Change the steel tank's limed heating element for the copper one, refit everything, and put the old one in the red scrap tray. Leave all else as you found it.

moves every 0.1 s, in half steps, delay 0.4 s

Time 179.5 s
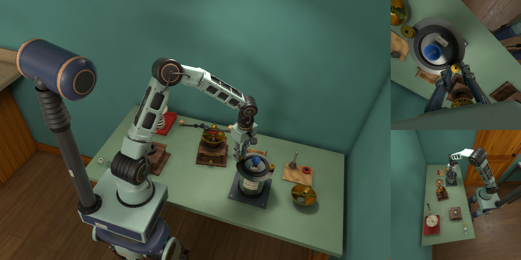C543 R548766494500600500417500444026e473652487

R504498499499542498500
R504498499500534500500
R504498499500520500500
hold
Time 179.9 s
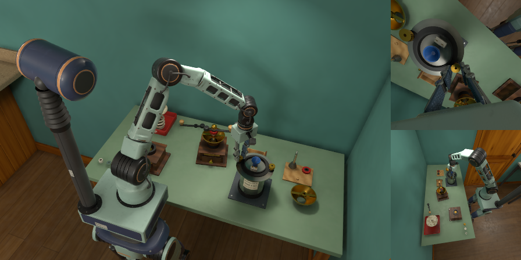C543 R548766495500600500412500452026e473653487

hold
R503498500499524498500
R503498500499546498500
R504498502500546500500
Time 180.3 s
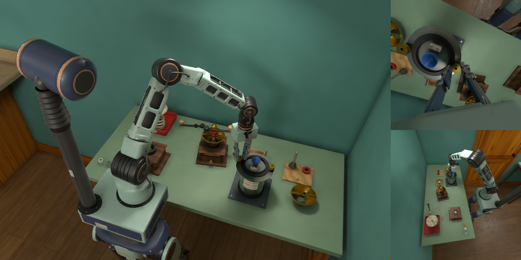C543 R548766494500600500404500472026e473654489

R504498499500534500500
R504498499499518498500
hold
hold
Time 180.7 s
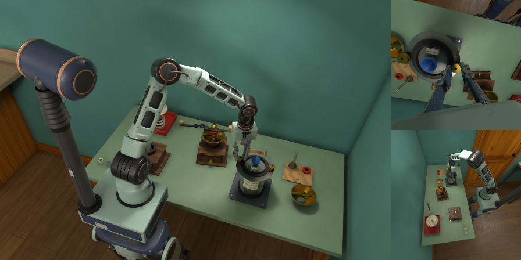C543 R548766494500600500400500493025e472655491

R504498499502502499518
hold
hold
hold
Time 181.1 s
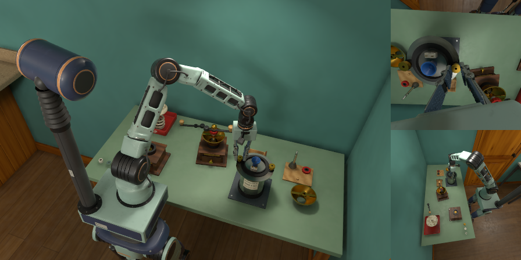C543 R548766494500600500400500504024e471656492

R498498501
R500478500
R504456499500494500500
R523442491500476500500
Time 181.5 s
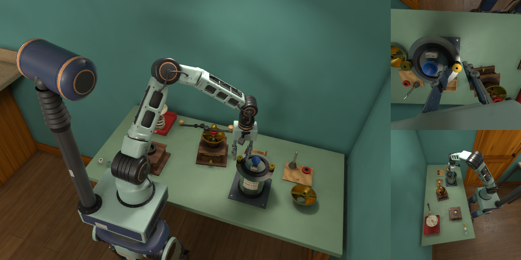C543 R549766494500600500400500505043e471655492

R546442482500454500500
R572460474500444500500
R586480469501440502500
R591498465501440502500
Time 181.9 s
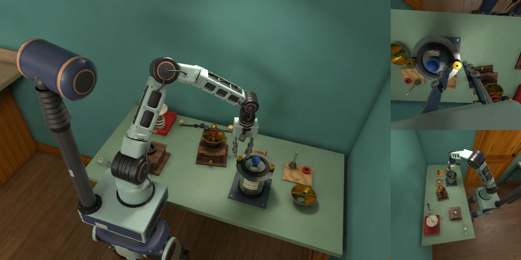C543 R550759494500600500400500501042e470654491

R591508465500440500500
R581524470500444500500
R566538475502450499500
R538546485502464499500
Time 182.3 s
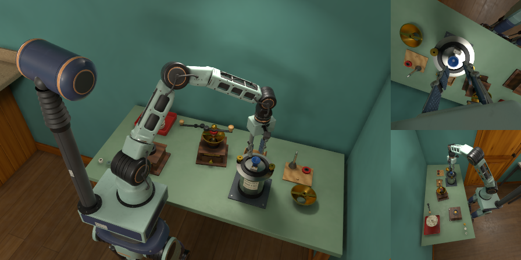C543 R568752487500600500411500455042e485657484

R515544494500480497500
R501540502500492497500
R498534501500498497473e502510510
R499520498
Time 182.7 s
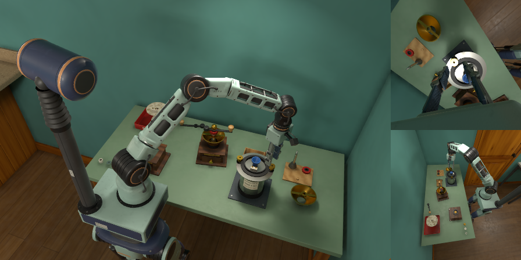C543 R582759481499600500432499427042e498666480

R500506500500500500500
hold
hold
hold
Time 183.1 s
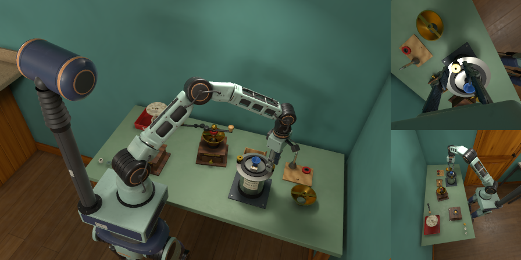C543 R582766482500600500435500424037e499668481

hold
hold
R500500500500514500500
R500500500500530500500
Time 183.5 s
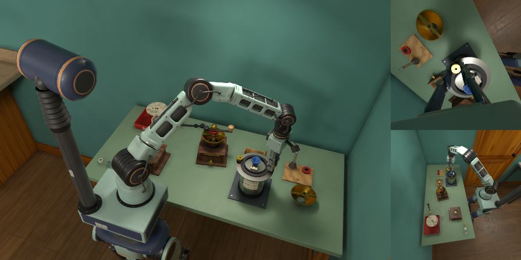C543 R582766482500600500435500424024e500668481

R500500500500544500500
R500500500500554500500
R500500500500558500500
R500500500497556500500
R500500500497546500500
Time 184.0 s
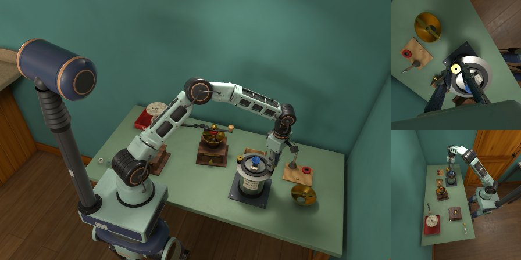C543 R582766482500600500427500431024e499669482

R500500500500536500500
R500500500500520500500
hold
R500500500500502500500
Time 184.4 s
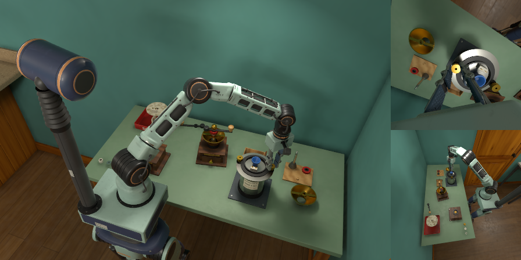C543 R582766482500600500405500470024e499671485

hold
R500500500500502500500
R500500500500512500500
R500500500500522500500
R500500500500528500500
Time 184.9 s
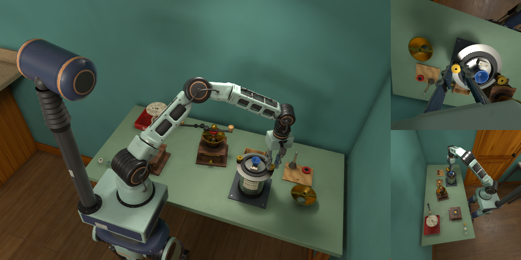C543 R582766482500600500402500481024e499671486

R500500500500530500500
R500500500500520500500
hold
R503500500500504500500
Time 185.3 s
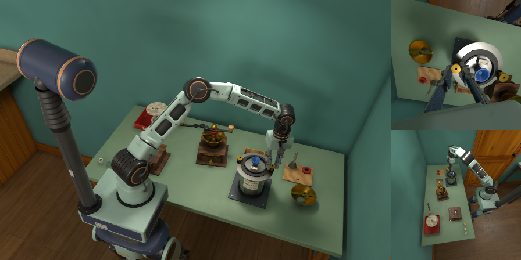C543 R582766482500600500400500494024e498671486

hold
hold
R502500499500502500518
hold
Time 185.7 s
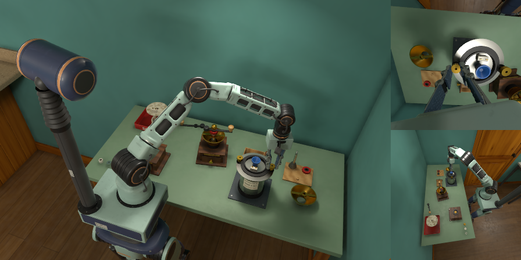C543 R582766482500600500400500502024e498672487

R500500500
hold
R498496501
R500476500
R500452500
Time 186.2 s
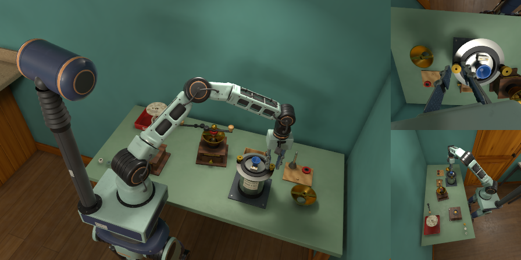C543 R582766481500600500400500503042e499672487

R494434499
R485428496500500500516
R463430489e459458497
R441434483500500500527
